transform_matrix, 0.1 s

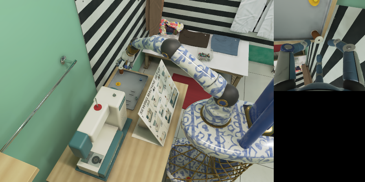R 634 -399 110, 40 -22 -89, 77 -45 45, 54, tips 0 -35 146, 30 17 147, -30 17 146. Base. Camera 391 650 1102, 9 -63 -77, -99 -13 -1
matrix: 0.498 0.771 0.397 0.634 0.867 -0.448 -0.218 -0.399 0.010 0.453 -0.891 0.110; gripper: 0.054; thumb: 0.000 -0.035 0.146; index: 0.030 0.017 0.147; middle: -0.030 0.017 0.146
base: 0.000 0.000 0.000

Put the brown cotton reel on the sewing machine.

matrix: 0.490 0.779 0.391 0.644 0.871 -0.444 -0.209 -0.405 0.011 0.444 -0.896 0.090; index: 0.031 0.017 0.146
